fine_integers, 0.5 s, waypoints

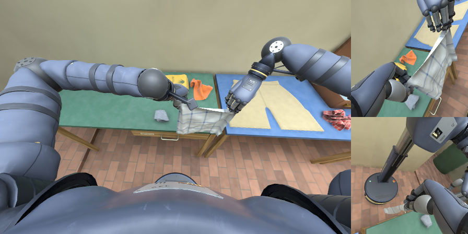R 413 -232 1134, 0 0 -100, -76 65 0, 0, tips 13 45 125, 22 52 126, 3 50 126, -12 47 122, -28 49 109. L 416 2 1133, 0 0 -100, -86 51 0, 0, tips 14 -45 122, 21 -57 125, 4 -55 124, -13 -52 122, -28 -54 109. Base. Head 3 58. Camera 119 2 1529, 53 3 -85, 5 -100 0
41324,-23197,113390,-13081,28539,22,0,1321,4466,12508,2151,5169,12598,347,5010,12644,-1235,4664,12184,-2753,4934,10943,41612,196,113313,15575,-27283,-10,0,1448,-4492,12161,2094,-5659,12486,398,-5482,12423,-1277,-5218,12171,-2792,-5429,10916,0,0,0,520,10138

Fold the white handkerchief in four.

41275,-23156,113342,-13111,28543,-54,0,1679,6167,11904,2056,3978,12111,474,4308,12291,-1234,4715,12182,-2746,4955,10944,41618,268,113249,15546,-27264,-18,0,1642,-5094,11954,2101,-5089,12271,396,-5442,12378,-1278,-5295,12172,-2786,-5425,10917,-3,1,-1,490,10137
